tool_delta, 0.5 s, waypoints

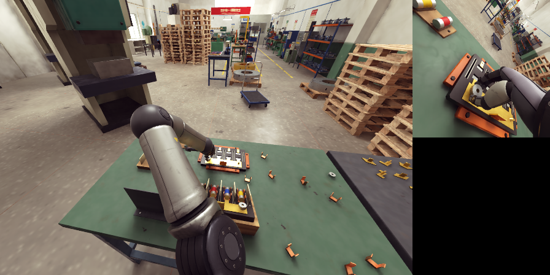R 14 563 535, -1 100 0, 34 0 94, 20, tips 13 22 104, 20 55 106, 5 55 105, -9 37 47. Base. Head -80 38. Camera 1455, 0 62 79, 100 0 0

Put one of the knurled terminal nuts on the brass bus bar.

R502500499500500635485t502513496i499490497m500494498r500500500 B500500500
